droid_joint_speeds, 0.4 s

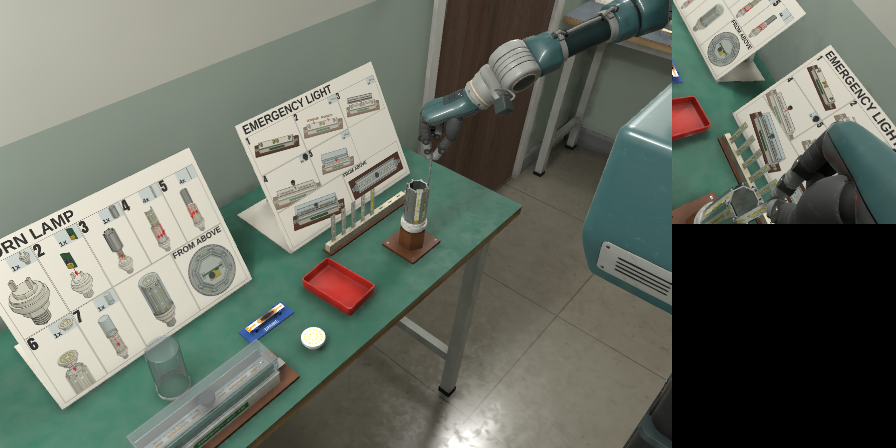R joints 105 64 -122 124 57 -34 42, 487 -132 245, 7 7 -100, 81 58 10, 0, tips 15 40 124, 16 52 126, 7 45 65, -10 42 57, -22 41 52. Torso joints 801. Base. Camera -30 674 874, 53 -54 -66, -72 -70 0

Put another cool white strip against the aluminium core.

[-0.36, -0.05, 0.05, -0.11, -0.42, 0.12, 0.22, 1.00, 0.000, 0.000, 0.000, 0.000, 0.000, 0.000, 0.000, 0.000, 0.000, 0.000, 0.000, 0.000, 0.000, 0.000, 0.000, 0.000, 0.000, 0.000, 0.000]
